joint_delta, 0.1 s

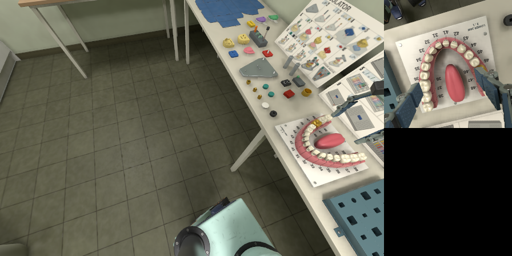R joints 10 28 40 92 -19 67 -133, 506 164 190, 0 0 -100, 23 97 0, 90. Torso joints 345. Base. Camera -47 192 614, 24 43 -87, 87 -49 0

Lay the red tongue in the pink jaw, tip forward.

done
